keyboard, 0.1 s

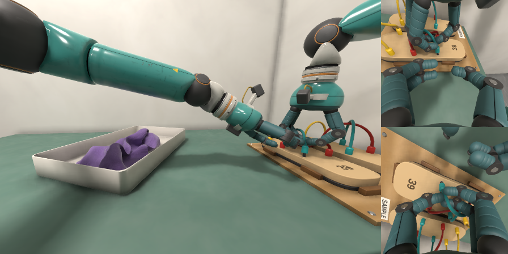R 286 109 307, -1 100 1, -59 -1 81, 0, tips 0 -8 130, 12 6 131, -12 0 129. L 216 97 282, 86 51 -10, -2 -16 -99, 24, tips 0 21 129, 12 -20 131, -12 -20 131. Base. Camera 161, 0 20 98, 100 0 0

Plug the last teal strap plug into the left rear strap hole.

R> a1 s2
